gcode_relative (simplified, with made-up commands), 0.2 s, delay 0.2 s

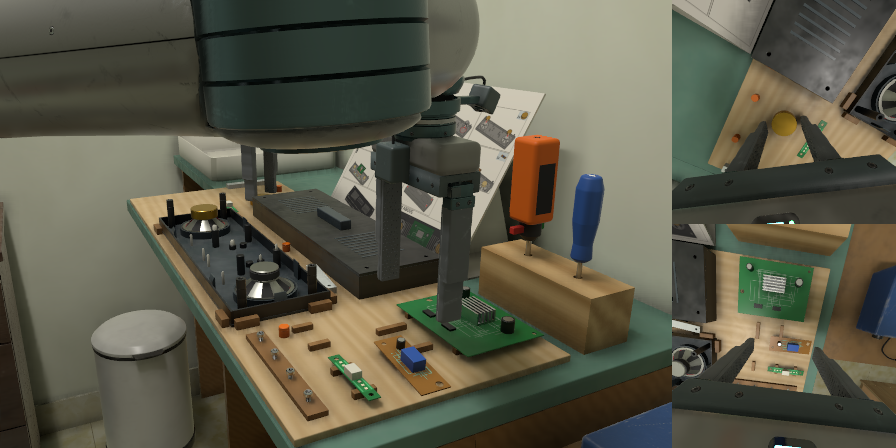R 518 -414 894, 0 0 -100, -15 -99 0, 106. L 674 234 836, 0 0 -100, -88 -48 0, 60. Base. Camera 97 -878 1167, 54 78 -31, 82 -57 -1

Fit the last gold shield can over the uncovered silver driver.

G4 P0
